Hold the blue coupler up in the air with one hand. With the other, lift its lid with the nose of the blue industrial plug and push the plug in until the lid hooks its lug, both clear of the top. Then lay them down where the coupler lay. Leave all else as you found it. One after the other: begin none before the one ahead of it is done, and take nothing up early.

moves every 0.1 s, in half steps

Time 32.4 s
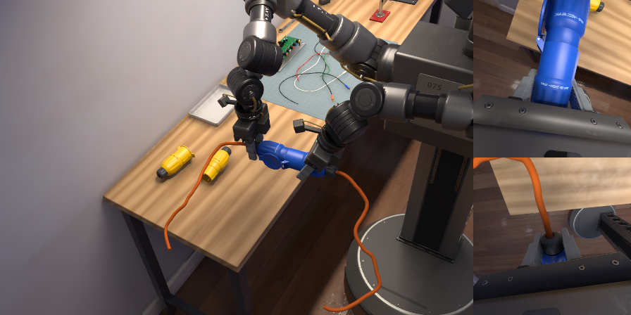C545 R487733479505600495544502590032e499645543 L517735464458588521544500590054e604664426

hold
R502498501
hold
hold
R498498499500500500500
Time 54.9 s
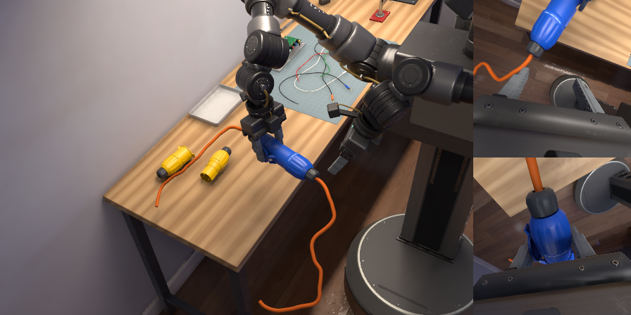C545 R496731477511598486576501564059e496648550 L537717455462590519545500589080e621652415

R485488521499540502500
R486488520498538499500
R485486521498540499500
R485488521499540502500
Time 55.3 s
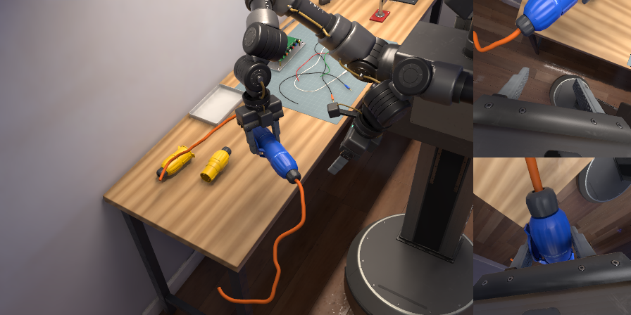C545 R493729481507598483591501541059e497650556 L537717455461590519545500589080e621652415

R485488521499540502500
R485488521497538501500
R485486521497538501500e500512527
R486488522499538502500
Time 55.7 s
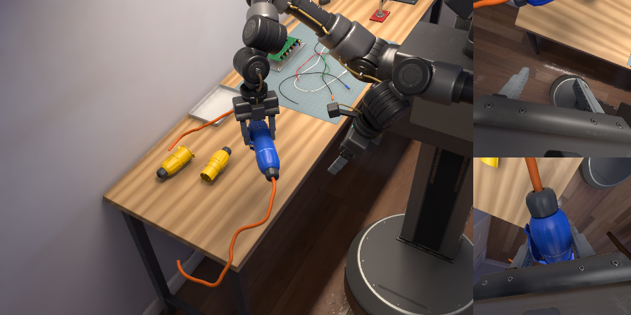C545 R489727486501598481599502514059e497651561 L537717455462590519545500589080e621652415

R486488522500540500500
R485488521500538500500
R485486521499538502500
R484488523499538502500
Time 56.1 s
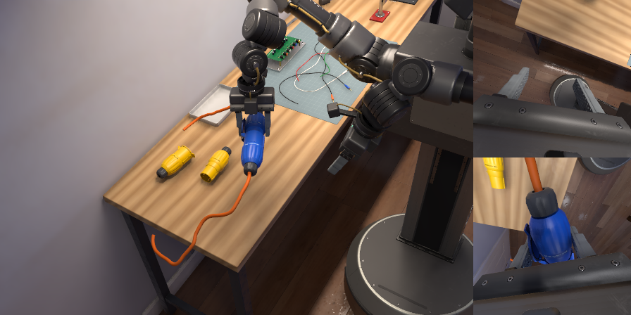C545 R486725490496598482599501487059e498652565 L537717455462590519545500589080e621652415

R484488523499540502500e512494517
R486494524499540502500e517488515
R485504526499538502500e512494515
R483528529499538502500
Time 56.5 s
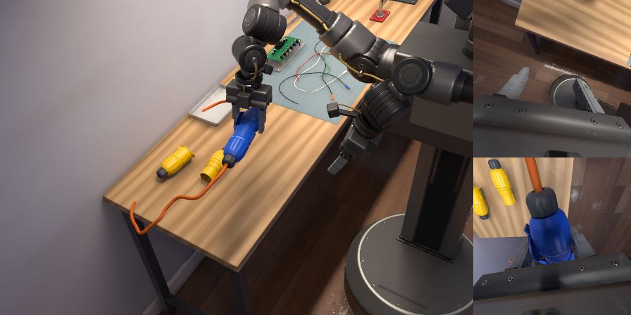C545 R483725495491598484592502460059e500650568 L537717455462590519545500589080e621652415

R481552533499538502500
R480576539499538502500
R478592543500538500500
R480598544500538500500
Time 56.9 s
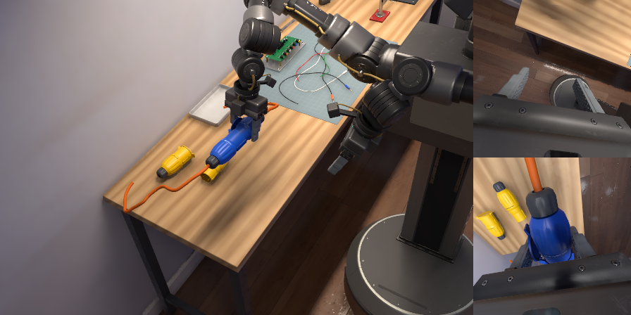C545 R478739503487598486577502437059e495660572 L537717455462590519545500589080e621652415

R482598540499536502500
R488594537501532503500
R494592530501526503500
R505590521501516503500
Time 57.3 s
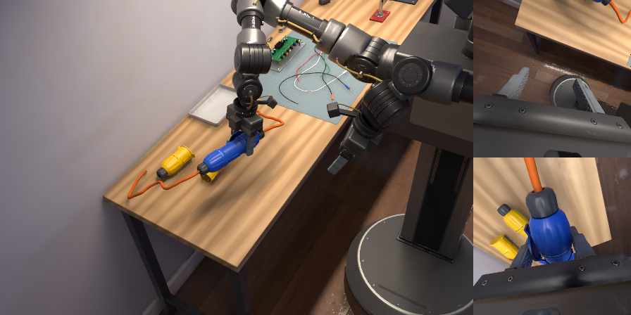C545 R475759510484598490561502420059e489672575 L537717455461590519545500589080e621652415

R515590510
R524590506500498500500
R529588501
R527584500499496502500
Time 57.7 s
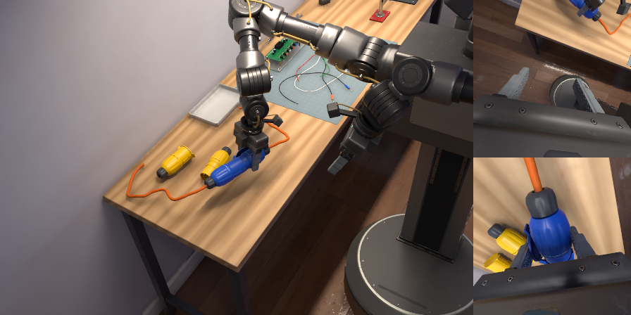C545 R479778512484598491559502419059e485682572 L537717455462590519545500589080e621652415

R525578499499496502500
R521562499
R514544498500496500500
R505524498
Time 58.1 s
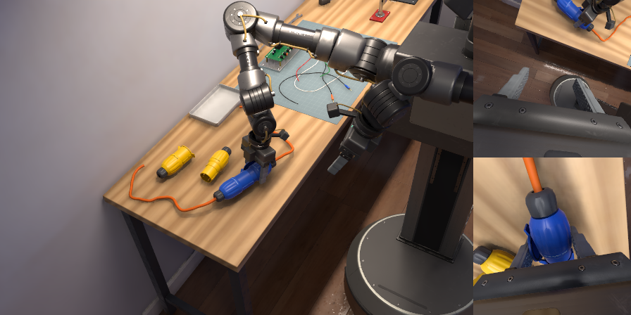C545 R482791512484598490561502420059e481687566 L537717455462590519545500589080e621652415

R503512499
R501502498497500501500
hold
hold
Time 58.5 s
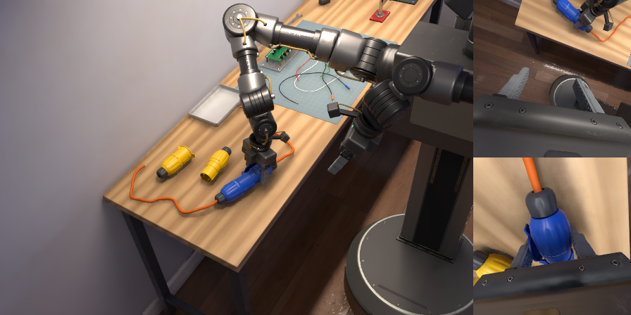C545 R483793511484598490561502421059e481688566 L537717455461590519545500589080e621652415

hold
hold
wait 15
R500498500499500502525
hold
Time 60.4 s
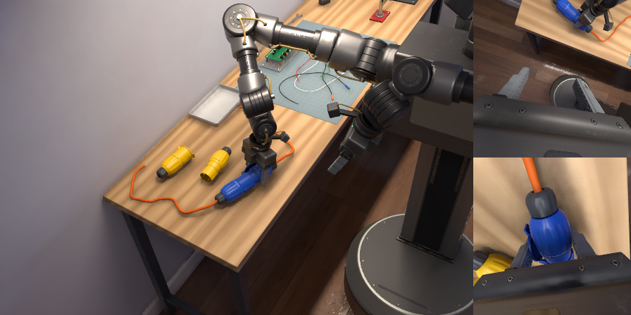C545 R483793511484598490561502421064e481688566 L537717455462590519545500589080e621652415

hold
hold
R502496501
R504480502
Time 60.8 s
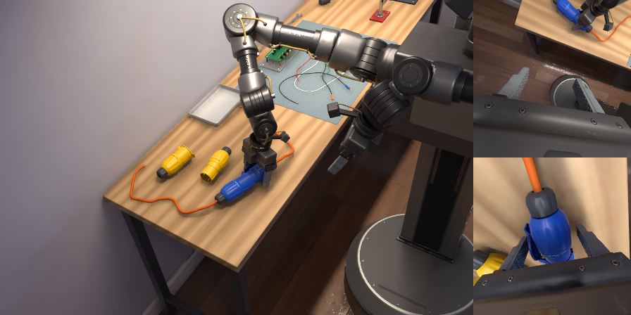C545 R483793512483598489561502421084e481688567 L537717455461590519545500589080e621652415

R505458503
R507434504
R507414504
R505402503e524458528
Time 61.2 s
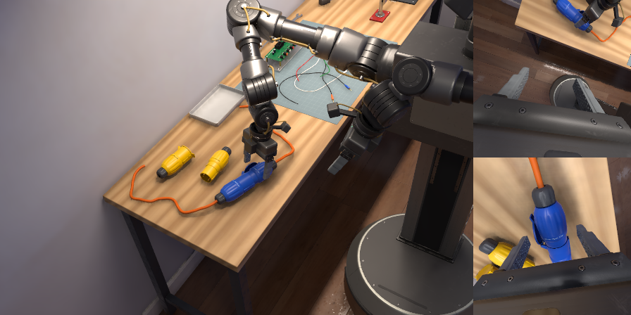C545 R484784512483598489561502421084e484684572 L537717455462590519545500589080e621652415

R504406502e524456523
R502424501e520462514
R502450501
R500476500
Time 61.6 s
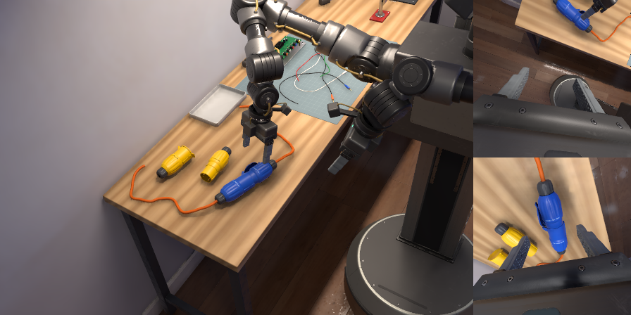C545 R485766512483598489561502421084e488676576 L537717455461590519545500589080e621652415

hold
hold
L500500500
hold
R502498501
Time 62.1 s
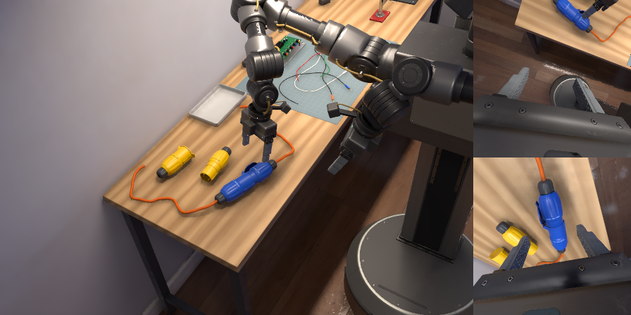C545 R484765512483598489561502421084e488676576 L537717455462590519545500589080e621652415

hold
hold
hold
hold
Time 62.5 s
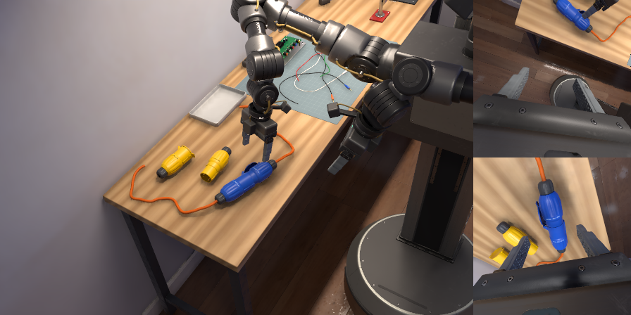C545 R485765513483598489561502421084e488676576 L537717455461590519545500589080e621652415

hold
hold
hold
hold
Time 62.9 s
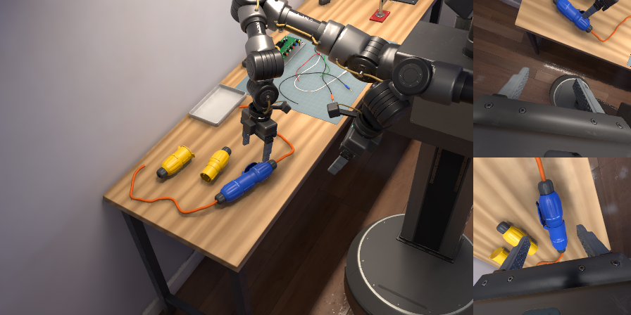C545 R485765513483598489561502421084e488676576 L537717455461590519545500589080e621652415

done
